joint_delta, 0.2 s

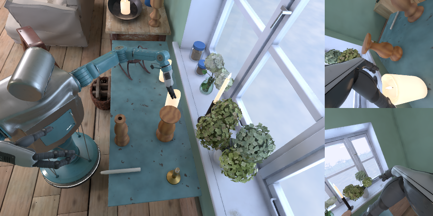R joints 120 37 -38 95 -94 80 -88, 509 -99 1349, 11 90 -42, 99 -9 7, 96, tips 15 -12 123, 21 106 124, 4 106 125. L joints 146 98 -113 84 104 -69 -68, 478 609 954, 30 30 -90, -71 71 0, 96, tips 15 12 123, 21 -104 125, 4 -106 125. Torso joints 181. Camera 850 -161 1898, -28 53 -80, 79 61 12

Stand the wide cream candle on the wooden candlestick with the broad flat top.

L477498472486521544472500t500500500i500498500m500500500
